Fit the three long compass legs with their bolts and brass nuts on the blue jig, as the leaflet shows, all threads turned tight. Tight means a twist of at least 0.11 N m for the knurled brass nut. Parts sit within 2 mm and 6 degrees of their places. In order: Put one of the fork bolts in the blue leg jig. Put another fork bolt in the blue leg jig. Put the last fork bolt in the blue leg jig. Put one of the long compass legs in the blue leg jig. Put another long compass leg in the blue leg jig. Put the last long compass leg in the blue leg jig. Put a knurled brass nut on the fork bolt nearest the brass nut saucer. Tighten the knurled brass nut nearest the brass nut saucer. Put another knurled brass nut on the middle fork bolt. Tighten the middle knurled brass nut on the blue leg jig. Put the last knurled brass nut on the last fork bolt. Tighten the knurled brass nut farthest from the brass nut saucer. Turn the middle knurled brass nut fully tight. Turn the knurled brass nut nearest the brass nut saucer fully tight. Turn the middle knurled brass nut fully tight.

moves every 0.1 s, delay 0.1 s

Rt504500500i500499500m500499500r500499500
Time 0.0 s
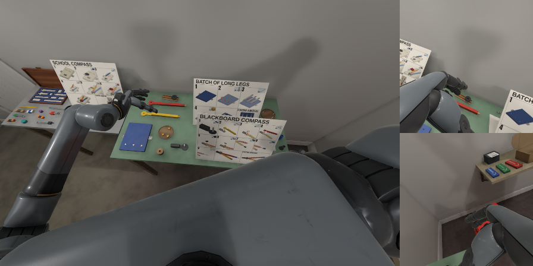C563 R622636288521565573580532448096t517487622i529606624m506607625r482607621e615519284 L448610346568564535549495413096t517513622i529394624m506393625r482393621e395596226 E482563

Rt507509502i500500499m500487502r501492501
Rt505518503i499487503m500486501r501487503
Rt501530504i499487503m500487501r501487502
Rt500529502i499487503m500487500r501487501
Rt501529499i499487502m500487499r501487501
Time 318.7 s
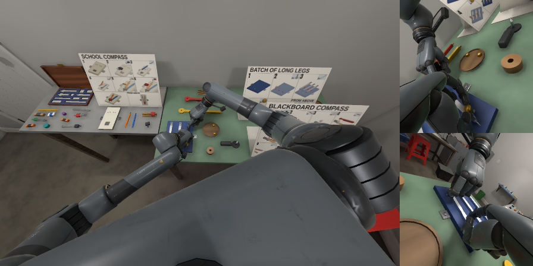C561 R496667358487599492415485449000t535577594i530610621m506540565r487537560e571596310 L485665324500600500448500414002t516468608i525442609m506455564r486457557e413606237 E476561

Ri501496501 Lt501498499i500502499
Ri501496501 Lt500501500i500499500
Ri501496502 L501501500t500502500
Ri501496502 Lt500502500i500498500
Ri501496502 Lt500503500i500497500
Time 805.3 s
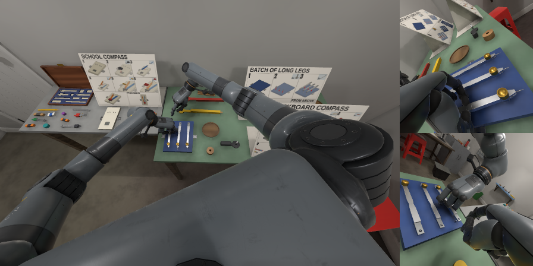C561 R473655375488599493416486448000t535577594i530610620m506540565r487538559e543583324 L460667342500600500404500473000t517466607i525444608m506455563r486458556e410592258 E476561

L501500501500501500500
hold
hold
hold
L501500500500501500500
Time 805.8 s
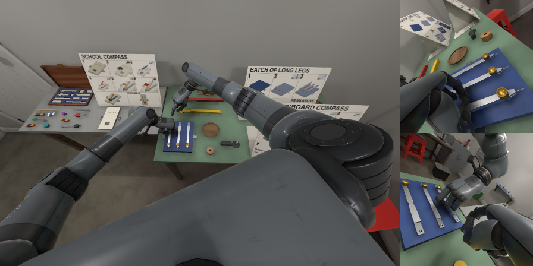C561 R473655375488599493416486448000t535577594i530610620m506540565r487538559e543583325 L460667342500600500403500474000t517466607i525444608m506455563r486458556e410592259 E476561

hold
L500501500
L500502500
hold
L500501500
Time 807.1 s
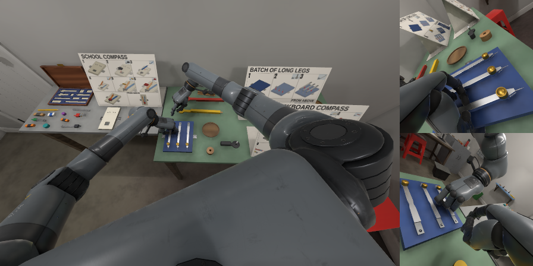C561 R473655375488599493416486448000t535577594i530610620m506540565r487538559e543583324 L460668342500600500403500475002t517467607i525443609m506455563r486458556e411592259 E476561

Lt500505500i501493500m500501502r500501502
Lt500505500i501492500m500501505r500501505
Lm500500506r500500506
Lt500502501m500500506r500501506
L500499500m500500506r500501505
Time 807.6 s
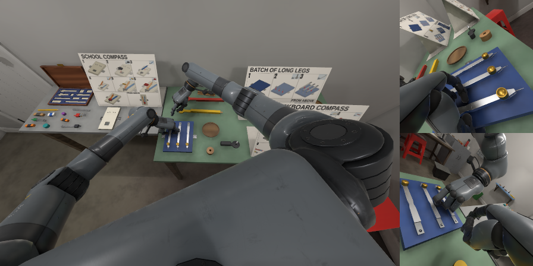C561 R473655375488599493416486448000t535577594i530610620m506540565r487538559e543583324 L460668342500600500403500475011t517473607i526434608m506456569r487458562e411592259 E476561

L500496500m500501505r500501504
L500491500
L500485500
L500480499
L500479491500501500500
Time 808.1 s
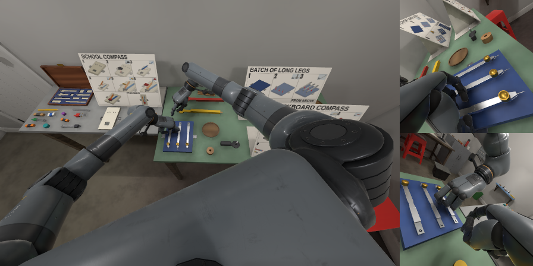C561 R473655375488599493416486448000t535577594i530610620m506540565r487538559e543583324 L460663342500600500403500475012t517473608i526434608m506457575r487459566e408591258 E476561

L499481481500502499500
R499501497 L498487471500503499500
R498503492 L498491465500503499500e479497475
R497506483 L498494467500503499500
R495508476 L499495473499503499500
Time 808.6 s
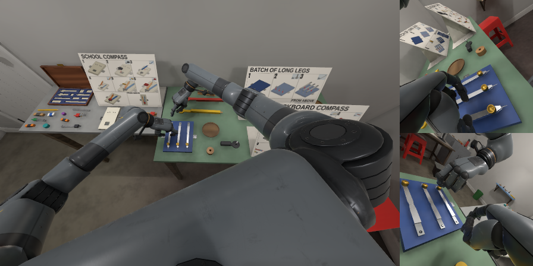C561 R473656373488599493416486448000t535577594i530610620m506540565r487538559e544585324 L460656331501600501402501479012t517473608i526434608m506457575r487459566e400590249 E476561

R495512473 L500498484499502499500
R495515476
R496514484
R497510492
R500505497
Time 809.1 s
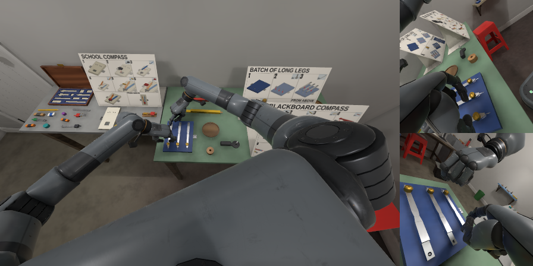C561 R470663361488599493416486448000t535577594i530610620m506540565r487538559e551592318 L459655323502600501402502481012t517473608i526434608m506457575r487459566e396589243 E476561

R500502499
hold
hold
R500499500 Li500500501
Lt500503503i500496506m500500504
Lt500513512i501484514m500498520
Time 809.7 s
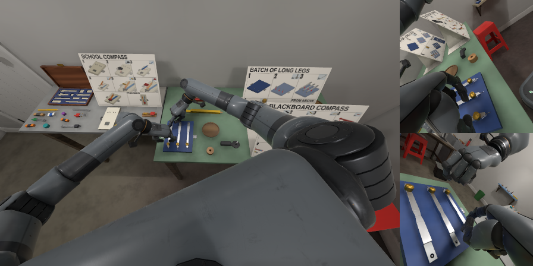C561 R470664361488599493416486448000t535577594i530610620m506540565r487538559e551592318 L459655324502600500402502481013t517474609i526433611m506457576r487459566e396589243 E476561

Lt500526515i502469514m500477541
Lt500532510i503470508m500444543
Lt500526502i502478500m500446527
Lm500461508
Lm500483500
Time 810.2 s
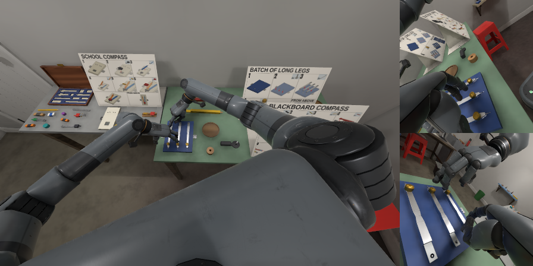C561 R470664361488599493416486448000t535577594i530610620m506540565r487538559e551592318 L459655324502600500402502481093t517509623i529396624m506404625r487459566e396589243 E476561

hold
hold
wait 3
Lt500489502i499509502m500504500
Lt500483502i499515502m500510500
R501500500 Lt500483501i499515501m500511500
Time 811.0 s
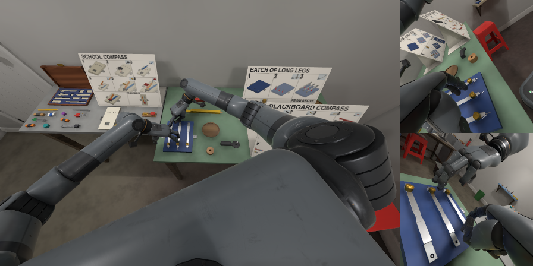C561 R470664361488599493416486448000t535577594i530610620m506540565r487538559e551592318 L459655324502600500402502481086t517503623i528403625m506398625r487459566e396589243 E476561

Lt500487500i499511500m500511500
Lt500488500i499510500m500512500
Lt500486500i499511500m500512500
Lt500484500i499511500m500512500
Li499511500m500512500
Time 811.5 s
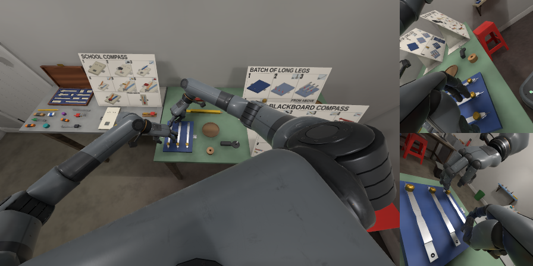C561 R470664361488599493416486448000t535577594i530610620m506540565r487538559e551592318 L459655324502600500402502481050t517484624i527420625m506415625r487459566e396589243 E476561

Lt500491500i499513500m500512500
Lt500499500i499506500m500513500
Lt500498500i499506500m500506500
Lt500498500m500506500
Lt501496499i500505499m500502499
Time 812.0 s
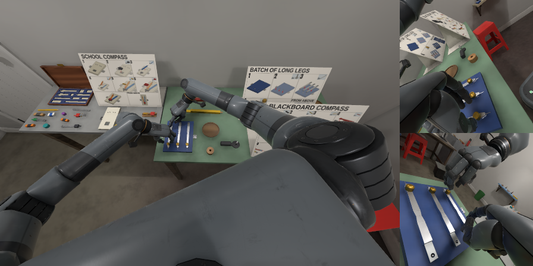C561 R470664361488599493416486448000t535577594i530610620m506540565r487538559e551592318 L459655324502600500402502481024t517474624i525434625m506432625r487459566e396589243 E476561

Lt501500500i500501500m500502500
Lt500499500m500501500
Li500499500
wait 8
R500501500
R500502500
R500503500
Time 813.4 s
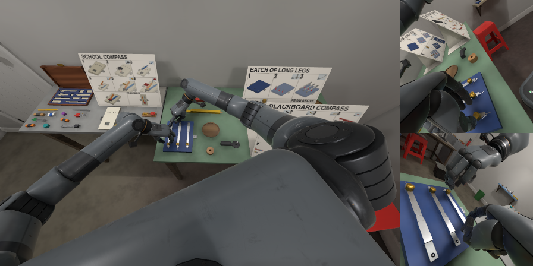C561 R470664361488599493416486448000t535577594i530610620m506540565r487538559e551592318 L459655324502600500402502481021t517472623i525435625m506434625r487459566e396589243 E476561

R500503499
R500503499
R500503500
R500503500
R499502500 L500502500
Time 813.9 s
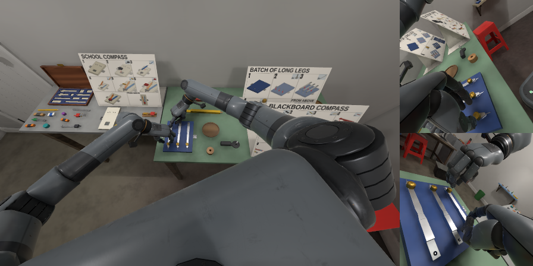C561 R470666361488599493416486448000t535577594i530610620m506540565r487538559e550593318 L459655324502600500402502481021t517472623i525435625m506434625r487459566e396589243 E476561

R500502500 L500505500
R500501500 L500506500
L500506500
L500506499
L500504499
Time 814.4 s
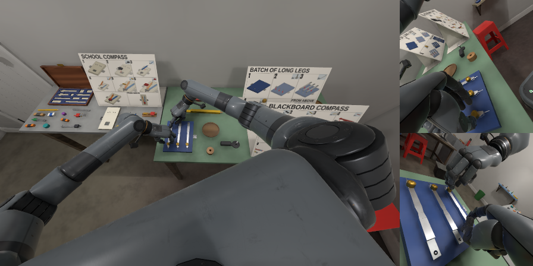C561 R470666361487599493416485448000t535577594i530610620m506540565r487538559e549593318 L459658324502600500402502481021t517472623i525435625m506434625r487459566e397590244 E476561

L500502500
hold
Ri500499500
hold
Ri500499501 L500501499500502500500
Ri500499501 L500503499500505500500
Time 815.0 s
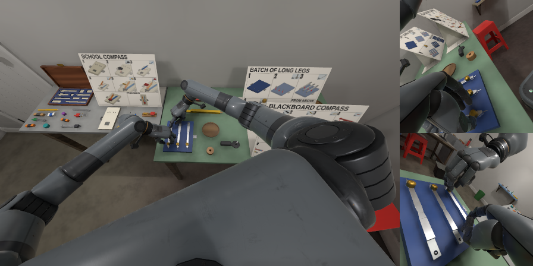C561 R470666361488599493416485448000t535577594i530610620m506540565r487538559e549593318 L459658324502600500402502482021t517472623i525435625m506434625r487459566e398590244 E476561

L500506499500507500500
R500501500 L500507500
L500507500
L500505500
L500503499
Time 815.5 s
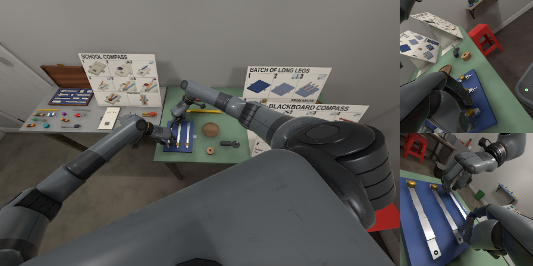C561 R470666361487599492416485448000t535577594i530610621m506540565r487538559e549593318 L459661323502600500401502489021t517472623i525435625m506434625r487459566e399591245 E476561

hold
hold
hold
L499500501500500498500t500496500i500505500m500505500
L498500501501500496500
Lt500496500i499505500m500506500
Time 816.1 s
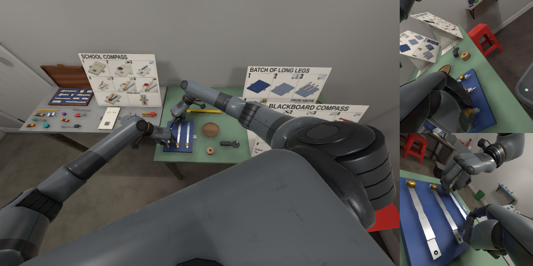C561 R470666361487599492416485448000t535577594i530610621m506540565r487538559e549593318 L459662323503600500401503489019t517471623i525436625m506435625r487459566e399591245 E476561

L499500500500500499500t500496500i499506500m500506500
Lt500496500m500506500
Ri500499500 Lt499500500i500502499m500501499
Lt501489496i500506497m500505497r500500499
Ri500498500 Lt503477491i499512495m500510494r500500497
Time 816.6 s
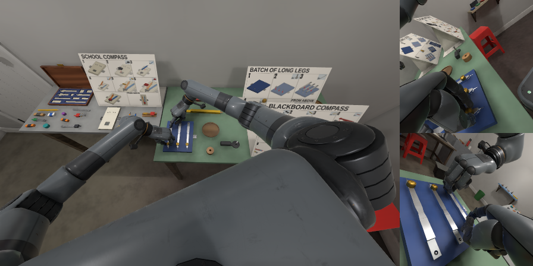C561 R470666361487599492416485448000t535577594i530610621m506540565r487538559e549593318 L459662323506600501401506489009t517467624i525441625m506442625r487459566e399591245 E476561

L499500500t504470486i499516493m500515492
Lt504472488i499516494r500500497
Ri500498501 Lm500516492r500500497
Ri500497501 Lm500517491
Lt503474488r500500497
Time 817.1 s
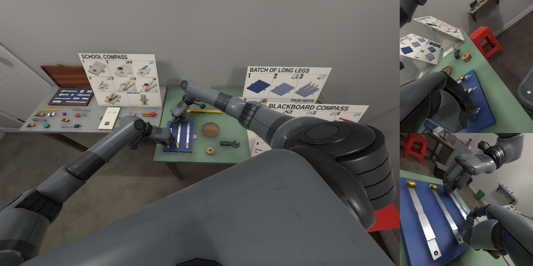C561 R470666361487599493416485448000t535577594i530610620m506540565r487538559e549593318 L459662323506600501401506489005t517464623i524443624m506441625r487459562e399592245 E476561

Ri500498501
Ri500498501 Lr500499497
L499500502500502500500
Ri500499500 L499500502500505500500
L499500502500506500500t502475489i499512495r500499498
L500500502500506500500
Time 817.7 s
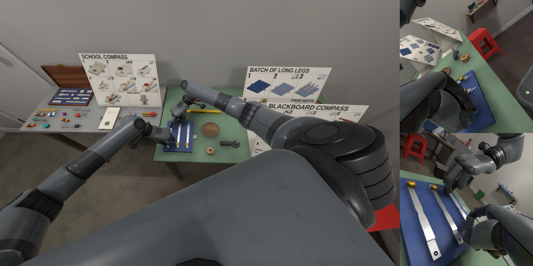C561 R470666361487599493416485448000t535577594i529609620m506540565r487538559e549593318 L459662323506600500400506494003t518463622i524444624m506441625r487458558e399591246 E476561

Ri500498501 L500499502500506500500
Ri500499501 L500499501500506500500
Ri500497501
Ri500498501
L500500501
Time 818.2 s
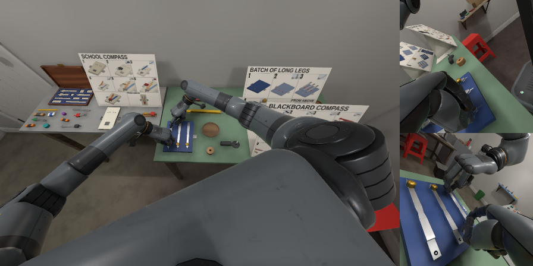C561 R470666361487599493416485448000t535577594i529610621m506540565r487538559e549593318 L459662323506600500400507502003t519463622i524444624m506442625r486458556e400591248 E476561

hold
Ri500499501 L500500501501501500500
L500500501500503500500t500476489m500517491
L500500501500505500500
Ri500499500 L500500502500507500500
Ri500500499 L500499502500507500500
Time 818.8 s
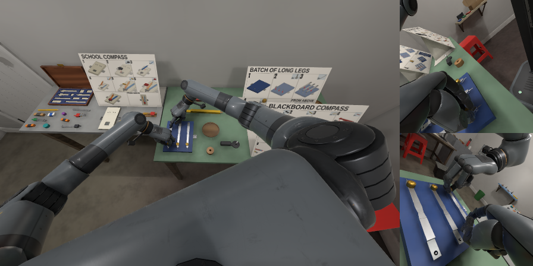C561 R470666361487599493416485448000t535577594i529610621m506540565r487538559e549593318 L459662323507600499401507509003t519463622i524444624m506442625r486458556e401591250 E476561

Ri500499500 L500499501500506500500
L500500501500506500500
hold
hold
L500500501500503501500t498476489
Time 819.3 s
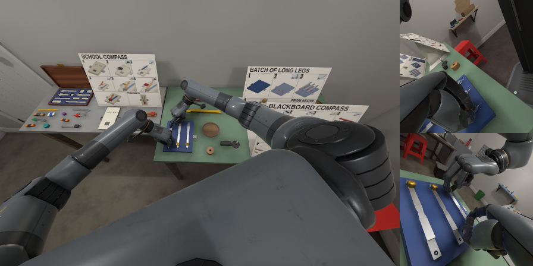C561 R470666361487599493416485448000t535577594i530610621m506540565r487538559e549593318 L459662323507600499402507516003t519463622i524444624m506442625r486458556e402590252 E476561

L500500501500506500500
L500499501500507500500
L500499501500507500500
L500500501500506500500
L500500500500506500500
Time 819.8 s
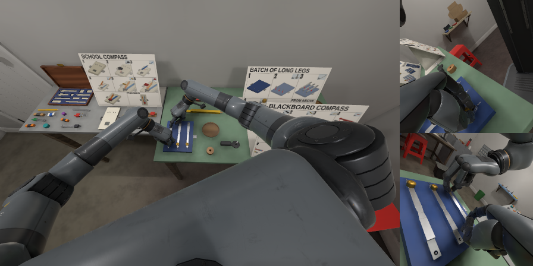C561 R470666361487599492416485448000t535577594i530610621m506540565r487538559e549593318 L459662323506600498404507527004t516463622i524443625m506443624r486458556e404589255 E476561

Lt499482493i499511496m500513493r500499500
Lt499483494
Lt500480492i499513495
Lt501476490i499514494m500514492
Lt501480492i499511496m500511494
Lt500493498i500504499m500504498
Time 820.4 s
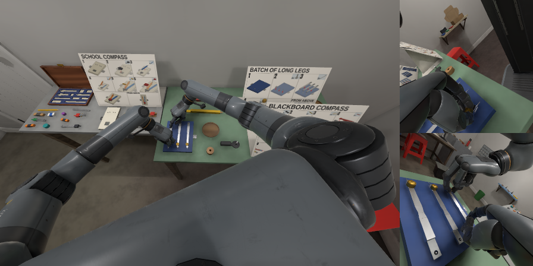C561 R470666361487599492416485448000t535577594i530610621m506540565r487538559e549593318 L459662323506600498405506530005t515464623i524442625m506443624r486457556e404589256 E476561

Lt500501500i500499500m500499500
Lt500502500i500499500m500499500
L500500500t500502500i500498500m500498500
Lt500502500i500498500m500498500
Lt500505500i501494500m500494500r500501502
Lt501505501i501494500m500493500r500502505
Lr500503506
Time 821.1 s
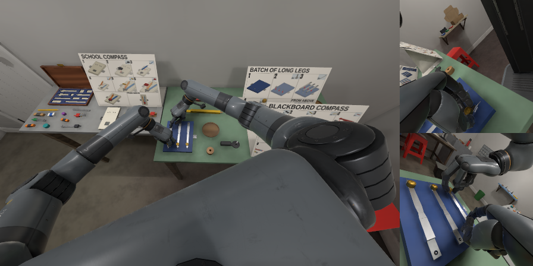C561 R470666361487599492416485448000t535577594i530610621m506540565r487538559e549593318 L459662323506600498405506530015t515469623i525437625m506437625r486457557e405589256 E476561

Li500499500m500498500r500502507
Lt501501500r500501505
Lm500501500r500500504
hold
hold
L500500500500492500500
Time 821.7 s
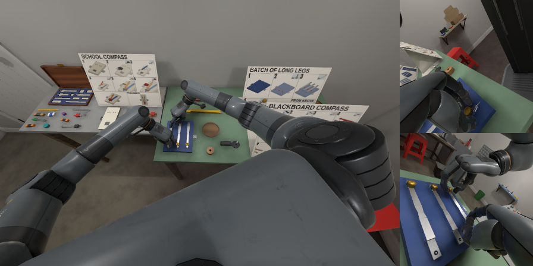C561 R470666361487599492416485448000t535577594i530610621m506540565r487538559e549593318 L459662323506600498405506530021t517472624i525435625m506434625r487460566e405589256 E476561

L501500500500485500500
L500500499500482500500
L500500499500483500500e489501483
L500500499501489500500
hold
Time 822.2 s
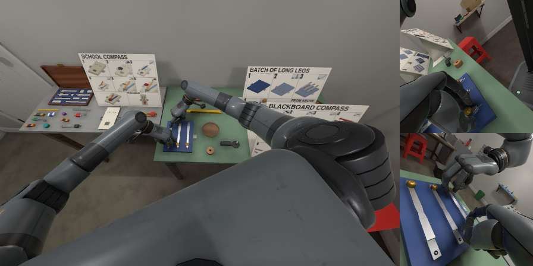C561 R470666361487599493416485448000t535577594i530610621m506540565r487538559e549593318 L459662323506600500400506504021t517472624i525435625m506435625r487460567e400590249 E476561

hold
Lt500497500i500504500m500503500
Lt500495500i499506500m500505500
Lt500495500i499506500m500505500
Lt500495500i499506500m500505500
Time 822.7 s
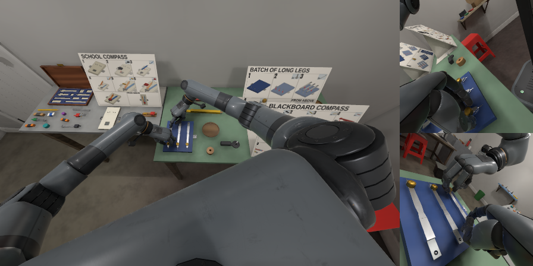C561 R470666361487599492416485448000t535577594i530610621m506540565r487538559e549593318 L459662323506600500400506503016t517470624i525438625m506437625r487460567e400590248 E476561

Lt500496500i499507500m500505500
Lt500499500i500501499m500505500
Lt501493498i500505498m500503498
L499501501t502481493i499510495m500507495r500500497
Lt503473488i499515494m500511493
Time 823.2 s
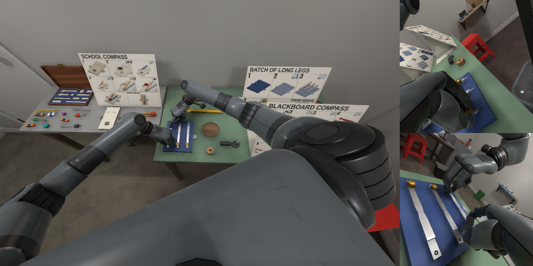C561 R470666361487599493416485448000t535577594i530610621m506540565r487538559e549593318 L459662323506600500400506503007t517466624i524442625m506442625r487460567e400590248 E476561

Lt502479492i499512496m500510496r500500497
Lt503478491i499513495m500511495r500500497
Lt504476489i499514494m500513493r500500497
Lt504472487i499515493m500515492r500500497
Li499515494r500500497
